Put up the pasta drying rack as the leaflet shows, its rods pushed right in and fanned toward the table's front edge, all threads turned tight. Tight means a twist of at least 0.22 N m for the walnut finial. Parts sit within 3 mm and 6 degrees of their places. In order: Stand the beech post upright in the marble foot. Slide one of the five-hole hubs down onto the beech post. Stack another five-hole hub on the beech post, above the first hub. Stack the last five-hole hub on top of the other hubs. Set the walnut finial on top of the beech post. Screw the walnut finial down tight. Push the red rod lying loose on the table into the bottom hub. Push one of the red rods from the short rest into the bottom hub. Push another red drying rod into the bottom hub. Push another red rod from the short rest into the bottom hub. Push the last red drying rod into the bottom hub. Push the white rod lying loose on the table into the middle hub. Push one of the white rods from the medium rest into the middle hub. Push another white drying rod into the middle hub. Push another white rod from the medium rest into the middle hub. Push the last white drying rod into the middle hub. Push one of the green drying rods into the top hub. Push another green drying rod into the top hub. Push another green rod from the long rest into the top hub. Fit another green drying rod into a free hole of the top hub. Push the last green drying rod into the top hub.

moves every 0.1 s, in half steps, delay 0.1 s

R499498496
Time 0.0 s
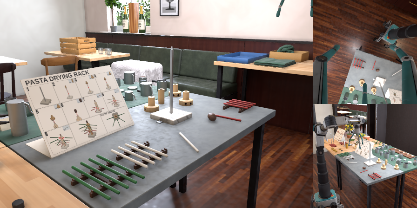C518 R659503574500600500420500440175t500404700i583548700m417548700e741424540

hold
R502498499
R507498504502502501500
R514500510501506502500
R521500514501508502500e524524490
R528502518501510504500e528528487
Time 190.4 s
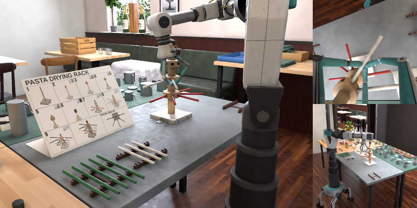C518 R518582551521598503402521495006t500486666i506504666m495504666e580495589

R499484496t500495502i511505502m488506502
R496472491t500498501i505503501m495503501
R490462475e484486500
R483460456502502501500m501499500e465482499
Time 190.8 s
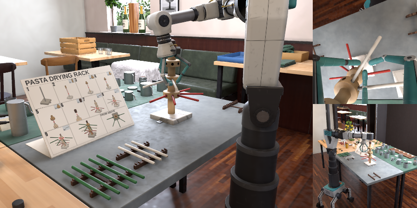C518 R517579550521598503402521495026t500481668i517510668m483510668e579494589

R475478427503506503500i499500500e441484496
R467504402503508503500e415488493
R462526375503510505500
R457540357505510505500
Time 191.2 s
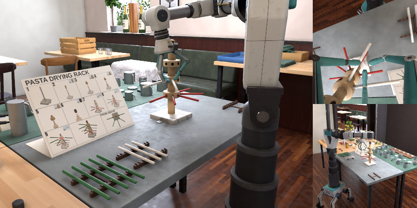C518 R514576541520598504402520498025t500481668i516510668m484509668e571492589

R455546346505512505500
R455550342504512507500e339514445
R455550342504512507500e343518436
R454552344502512509500e346522418
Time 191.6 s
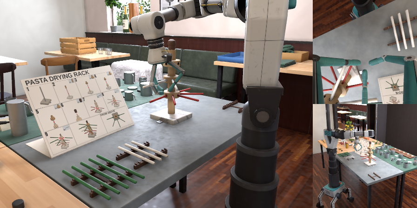C518 R506583518517598506402517505025t500481668i516510667m484509668e545492583

R451558347502514509500
R449568355502514509500
R441580367504514509500
R437594383504514509500
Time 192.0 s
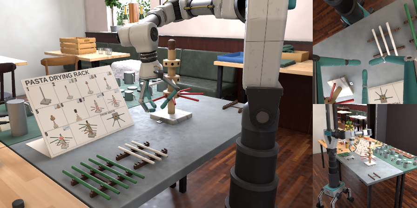C518 R496595491514599507402513513025t500481668i516510667m484509668e513499563

R435604405504512507500
R437606427502512507500
R446592450502510507500
R460572466
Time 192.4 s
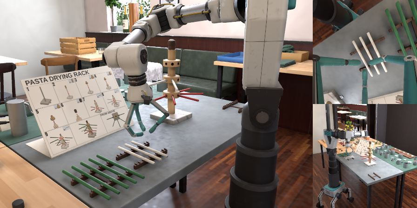C518 R487609477511599509402509520025t500481668i516510667m484509668e503508550

R472548480500504506500
R484528489
hold
hold
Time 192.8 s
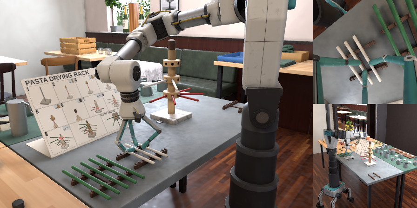C518 R481619473509599509403507523025t500481668i516510667m484509668e500514544

hold
hold
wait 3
R501506496
R501514496
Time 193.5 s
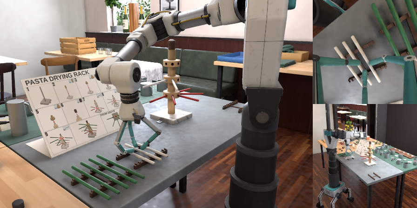C518 R480620472508599509403506523025t500481668i516510667m484509668e500515544

R501524496
R501528498t500503500i498498500m503499500
R502526499t500505500i496497500m505497500
R503520497t500505500i496497500
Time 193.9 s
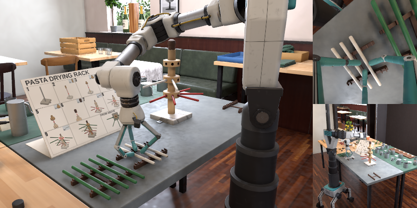C518 R480624472509599509403506523021t500483668i515509667m485509668e500516543

R501512496t500505500i496498500m505497500
Rt500505500i499500500m505497500
Rt500505500i501500500m505497500
Rt500505500m505498500
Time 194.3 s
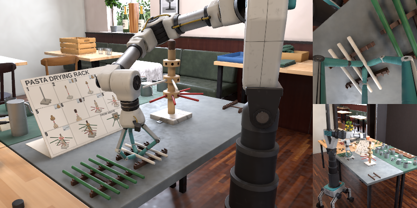C518 R480626472508599509403506523011t500489668i512507668m491505668e500518543

Rt500506500m505498500
Rt500506499m505498499
Rt500502498i497498499m503499498
Rt500503496i492496496m506497495
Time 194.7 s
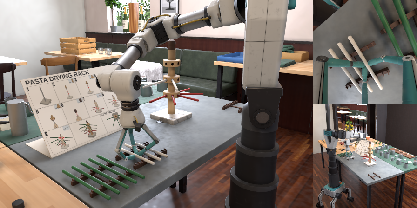C518 R480626472508599509403506523006t500494669i514508668m494503669e500518543

R501496498t500506494i489494494m509496493
R501486498i489494494
R502472499t500504498i492496496m505498497
R509448507t500503499m505498498
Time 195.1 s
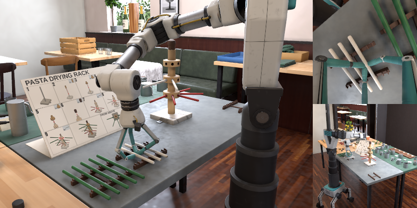C518 R480625472508599509403506523004t500494666i513508667m495502666e500518543

R518424517499500502500
R535404539i493495496m505499498
R554394561497500503500e553428585
R568386577495500503500e574424599
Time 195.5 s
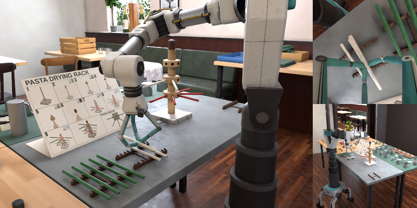C518 R483614476507599508403505523005t500494667i513508667m495502667e502512548

R576384585495500503500t500504498i491495495m507498497e592420609
R578382586495500503500t500505497i490494494m508498496
R578384586495500503500t500506497
R579384588497500503500m508498496
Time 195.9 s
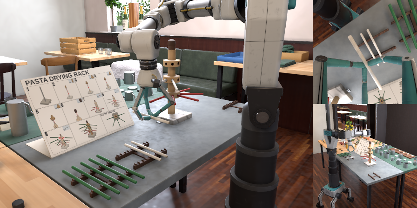C518 R495595490504600505403503523004t500494666i513507667m495502667e515499565

R581390591497498503500
R585400596497498503500
R592416602495498503500
R598438610495500505500
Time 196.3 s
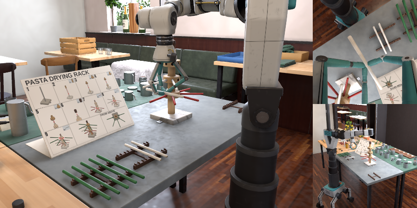C518 R510576507501600502402501522004t500494666i513507667m495502667e548489584

R605460616495500505500
R608484619
R607504621497500503500
R606520621497500503500
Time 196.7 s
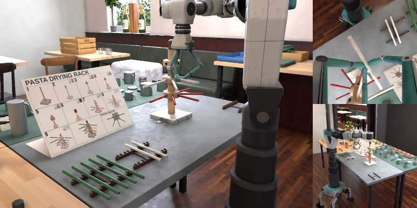C518 R524571525498600498402499522004t500494666i513507667m495502667e581493589

R604530618497500503500t500504498i491494495m507499497e759558418
R595532607497498503500t500502499i492495495m505500498
R578530594
R547530577499498502500t500504498i493496497m505497497
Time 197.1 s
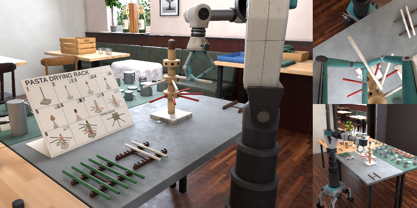C518 R540576544496600495402497521005t500494667i513507667m495502667e623501579

R518528561t500504497
R499522539
R492514523
R493506509e502510499
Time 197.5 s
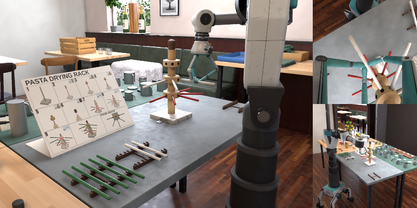C518 R544581554495600495402496521005t500494666i513508667m495502667e634503572

Re505508497
R498500499
hold
hold
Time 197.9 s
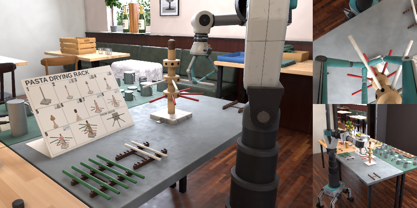C518 R543582555495600495402496521005t500494666i513508667m495502667e634504572

hold
Rt500504498m506499497
hold
hold
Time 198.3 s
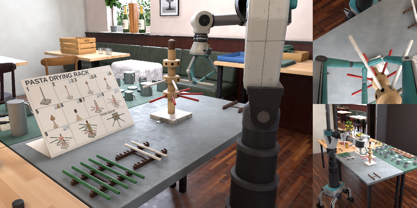C518 R543582555495600496402496521005t500494666i513508667m495502667e634504572

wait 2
R499496496499500502500
R497496497501498502500
R494496498
R493498502i493495496
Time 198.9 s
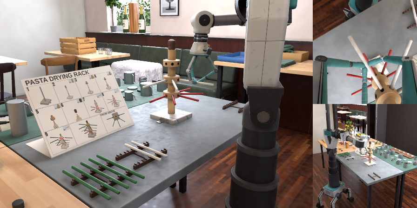C518 R543581555494600496402495520005t500494666i513508667m495502667e634504572

R493498502
R495498503
R496498501
R495498503
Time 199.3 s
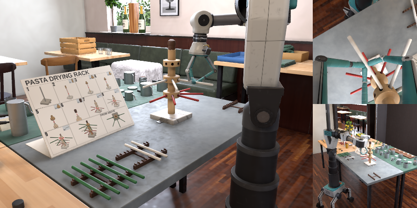C518 R542581555494600496402495520005t500494666i513507667m495502667e633504573

R493498504
R492498506
R490496507
R488496507
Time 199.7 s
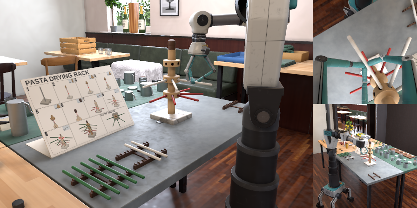C518 R541582556494600496402495520004t500494666i514506667m495502667e632503574

R501498496t500505497i491497496m507497496
Rt500506496i490498495
Rt500506497
hold
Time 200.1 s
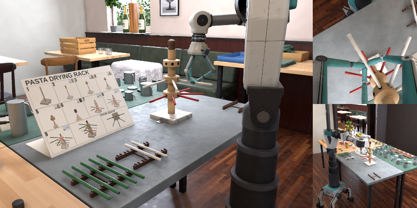C518 R541582556494600496402495520004t500495666i514506667m495502666e632503574

R499498498
hold
Rt500503498i492497497m505498497
R502496494
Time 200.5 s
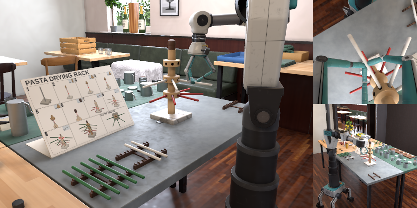C518 R541582556494600496402495520004t500495666i514506667m495502667e632503574

R504496493
Ri492497496
R504498495501500502500
R501498498
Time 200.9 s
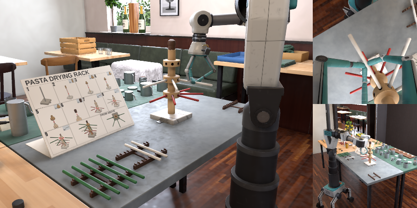C518 R541581556494600496402495520004t500495666i514507667m495502667e633503573

R498498499
R496498501
R496498501
R496498501
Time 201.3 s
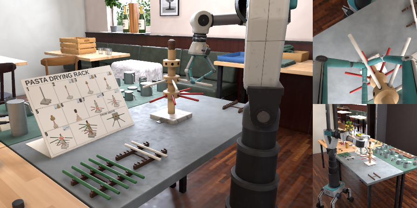C518 R541582556493600497402494520004t500495666i514507667m495502667e633503573

R496498501
R493498504
R492498506
R490496507
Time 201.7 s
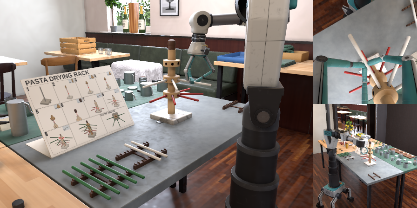C518 R540582557493600496402494520004t500495666i514507667m495502667e632503574

R490496507
R490496507
R490498507
R490498507
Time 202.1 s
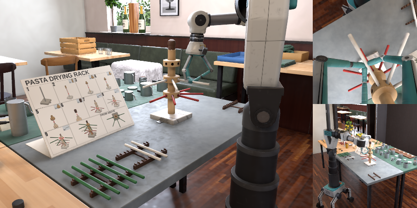C518 R538581558493600496402494520004t500495666i514507667m495502667e631503575

R490498506
R490498506
R492498506
R495498505
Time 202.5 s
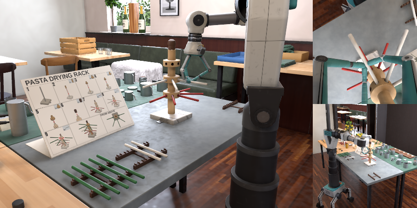C518 R536581560493600496402494520004t500495666i514507667m495502667e629502576

hold
hold
R498496499
Rt500500499i494498497m502500498
R499494498t500493501i499501499m495504500
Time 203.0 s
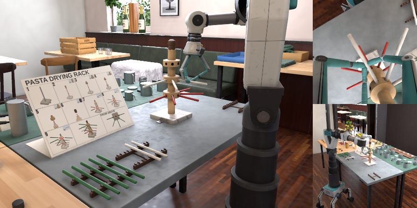C518 R536581561493600497402494520004t500494666i514506667m495502667e628502576

R501492498t500488501i502503500m490507501
R501482496t500488501i503504500m489508501
R505470491500502500500
R500450479501508498500t500498500i501501500m497502500e496506501
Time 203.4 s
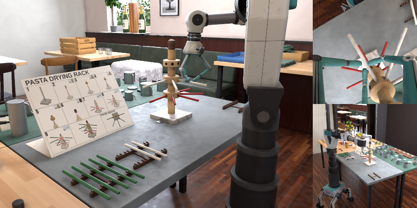C518 R536580561493600497402494520024t500481667i516509667m485509667e629502576

R490434462501518498500e483506510
R468428435499534496500m501500500
R448434411499548496500
R428444387500562494500
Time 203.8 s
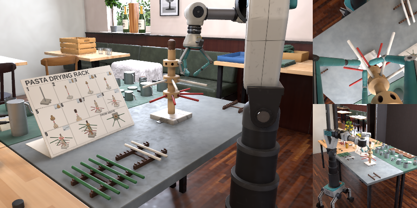C518 R535572556494600497404495528026t500480667i517510667m483510667e625502578

R416454369500572492500
R409466356502576494500
R404478353502580494500
R404490351501580496500e262446498
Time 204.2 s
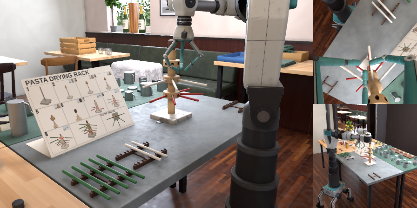C518 R522564537497600500421498561025t500480667i517510667m484510667e596494588

R406502351501582496500e263450471
R410524354503584497500e272464447
R413546357505588497500e285486430
R422580370505590497500
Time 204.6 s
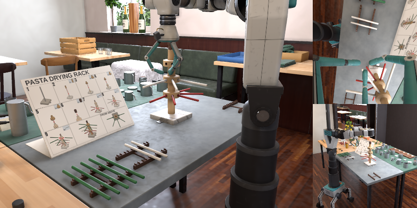C518 R506563514500600502456498590025t500480667i517510667m484510667e554485585

R430604387506590500500
R445628408506586502500
R455644423508582502500e397570430
R462652435508580502500
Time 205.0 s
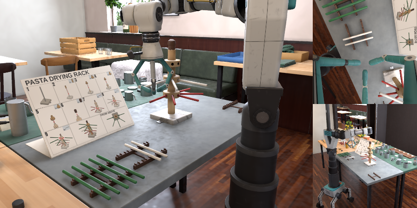C518 R493582493505600506510494599025t500480667i517510667m484510667e519492568

R464654442508578502500
R467644447508570502500
R472626453507562504500
R478600461505548504500
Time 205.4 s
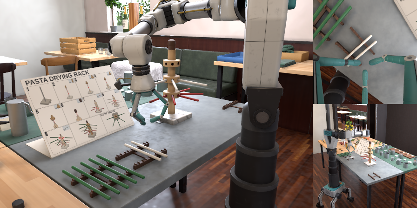C518 R488604485508599508546490588025t500480667i517510667m484510667e510503559

R483574470505538504500
R491546481503524503500
R495526488501514502500
R498512493
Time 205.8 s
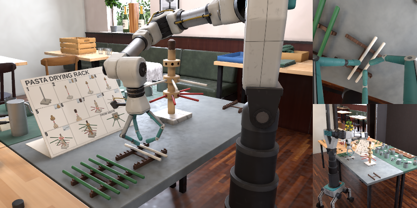C518 R484619480509599509567487573025t500480667i517510667m484510667e505514551

hold
hold
hold
hold
hold
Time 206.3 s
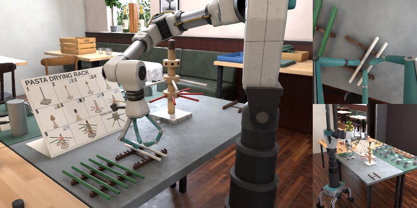C518 R484620479508599509568488572025t500480667i517510667m484510667e505515551

hold
hold
hold
hold
R502498501
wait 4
R501506496
R501514496
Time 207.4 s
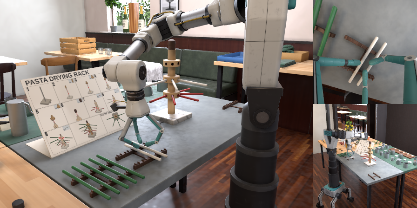C518 R484620480508599509568488572025t500480667i517510667m484510667e505515551

R503524497500502500500
R502528499t500502500i498499500m502498500
R502526499t500504500i496498500m504497500
R501520498t500504500i496498500
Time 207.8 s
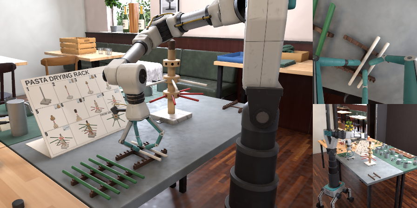C518 R484623479508599508568488572024t500481667i516510667m484509667e505517550

R501512496t500504500i496497500m504498500
Rt500504500i496497500m504498500
Rt500504500i496497500m504498500
Rt500499500i496498500m504497500
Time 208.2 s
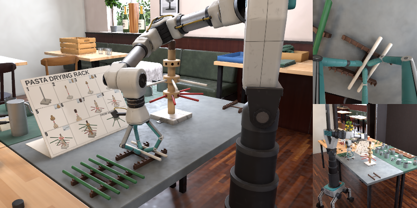C518 R484626479508599508569488572013t500486667i511506667m489506667e505518550

Ri496497500m504497500
Ri496497500m504497500
Ri496497500m504497500
Ri496497500m504497500
